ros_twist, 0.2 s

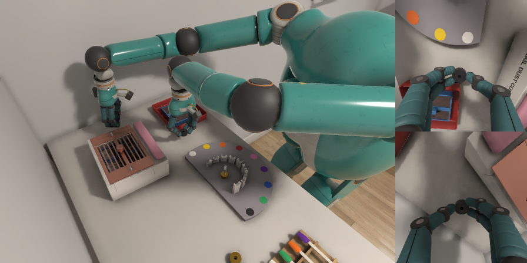R 646 -282 56, 0 0 -100, 40 92 0, 18, tips 0 -18 145, 12 16 146, -12 18 147. L 436 -157 60, 0 0 -100, 94 34 -1, 18, tips 0 17 145, 12 -19 146, -12 -18 146. Base. Camera 589 418 629, -24 -68 -69, -95 32 2

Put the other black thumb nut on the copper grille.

right_twist: {linear: {x: 0.000, y: 0.008, z: 0.188}, angular: {x: 0.00, y: -0.01, z: 1.50}}
right_gripper: {position: 0.003}
right_thumb: {thumb_x: 0.000, thumb_y: 0.005, thumb_z: 0.000}
right_index: {index_x: 0.000, index_y: 0.000, index_z: 0.000}
right_middle: {middle_x: 0.000, middle_y: 0.000, middle_z: 0.000}
left_twist: {linear: {x: 0.025, y: 0.021, z: 0.203}, angular: {x: -0.01, y: -0.01, z: 1.32}}
left_gripper: {position: 0.003}
left_thumb: {thumb_x: 0.000, thumb_y: 0.000, thumb_z: 0.000}
left_index: {index_x: 0.000, index_y: 0.006, index_z: 0.000}
left_middle: {middle_x: 0.000, middle_y: 0.000, middle_z: 0.000}
cmd_vel: {linear: {x: 0.000, y: 0.000}, angular: {z: 0.00}}
